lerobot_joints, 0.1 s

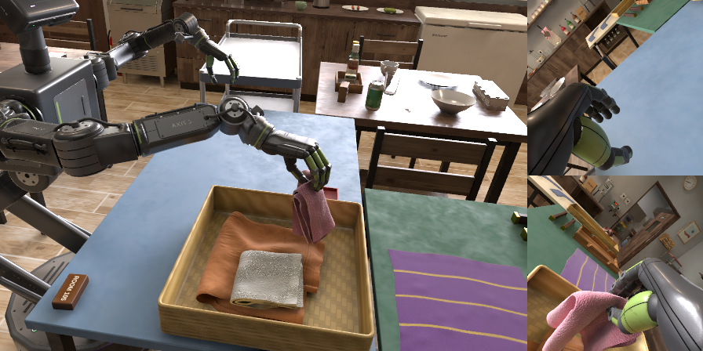R joints 102 27 -93 57 49 -51 47, 768 -239 193, 44 -16 -88, 89 -4 46, 7, tips 12 38 123, 21 60 124, 4 61 125, -13 57 122, -27 58 109. L joints 95 91 -68 117 86 -68 20, 432 396 180, 20 -2 -98, -97 13 -20, 51, tips 15 -14 124, 21 -79 125, 4 -80 125, -13 -81 121, -28 -83 109. Torso joints 241. Base. Camera 741 -1005 667, -9 85 -52, 99 13 5
{"right_j1.pos": 101.9, "right_j2.pos": 27.5, "right_j3.pos": -93.1, "right_j4.pos": 57.4, "right_j5.pos": 49.4, "right_j6.pos": -51.1, "right_j7.pos": 46.9, "right_grip.pos": 7, "right_thumb_x.pos": 12.3, "right_thumb_y.pos": 38.5, "right_thumb_z.pos": 122.5, "right_index_x.pos": 20.7, "right_index_y.pos": 59.6, "right_index_z.pos": 124.4, "right_middle_x.pos": 3.6, "right_middle_y.pos": 61.5, "right_middle_z.pos": 124.8, "right_ring_x.pos": -12.8, "right_ring_y.pos": 56.8, "right_ring_z.pos": 121.8, "right_little_x.pos": -27.5, "right_little_y.pos": 58.3, "right_little_z.pos": 109.3, "left_j1.pos": 94.9, "left_j2.pos": 91.5, "left_j3.pos": -67.8, "left_j4.pos": 117.0, "left_j5.pos": 86.1, "left_j6.pos": -68.2, "left_j7.pos": 20.0, "left_grip.pos": 53, "left_thumb_x.pos": 14.6, "left_thumb_y.pos": -13.9, "left_thumb_z.pos": 124.3, "left_index_x.pos": 21.4, "left_index_y.pos": -79.5, "left_index_z.pos": 125.0, "left_middle_x.pos": 3.7, "left_middle_y.pos": -79.8, "left_middle_z.pos": 125.3, "left_ring_x.pos": -12.6, "left_ring_y.pos": -80.8, "left_ring_z.pos": 121.4, "left_little_x.pos": -27.8, "left_little_y.pos": -83.0, "left_little_z.pos": 109.4, "t1.pos": 241.4, "forward.pos": 0.0, "left.pos": 0.0, "turn_left.pos": 0.0}

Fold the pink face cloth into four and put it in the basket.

{"right_j1.pos": 102.6, "right_j2.pos": 23.2, "right_j3.pos": -91.2, "right_j4.pos": 48.2, "right_j5.pos": 59.7, "right_j6.pos": -55.2, "right_j7.pos": 35.4, "right_grip.pos": 0, "right_thumb_x.pos": 17.0, "right_thumb_y.pos": 51.4, "right_thumb_z.pos": 118.0, "right_index_x.pos": 21.0, "right_index_y.pos": 52.4, "right_index_z.pos": 121.8, "right_middle_x.pos": 3.9, "right_middle_y.pos": 57.2, "right_middle_z.pos": 123.4, "right_ring_x.pos": -12.6, "right_ring_y.pos": 56.8, "right_ring_z.pos": 121.5, "right_little_x.pos": -27.5, "right_little_y.pos": 58.3, "right_little_z.pos": 109.3, "left_j1.pos": 94.9, "left_j2.pos": 91.5, "left_j3.pos": -67.8, "left_j4.pos": 117.0, "left_j5.pos": 86.2, "left_j6.pos": -68.2, "left_j7.pos": 19.9, "left_grip.pos": 53, "left_thumb_x.pos": 14.8, "left_thumb_y.pos": -14.3, "left_thumb_z.pos": 124.3, "left_index_x.pos": 21.3, "left_index_y.pos": -78.9, "left_index_z.pos": 125.0, "left_middle_x.pos": 3.8, "left_middle_y.pos": -79.1, "left_middle_z.pos": 125.3, "left_ring_x.pos": -12.5, "left_ring_y.pos": -81.0, "left_ring_z.pos": 121.4, "left_little_x.pos": -27.7, "left_little_y.pos": -82.2, "left_little_z.pos": 109.4, "t1.pos": 241.4, "forward.pos": 0.0, "left.pos": 0.0, "turn_left.pos": 0.0}
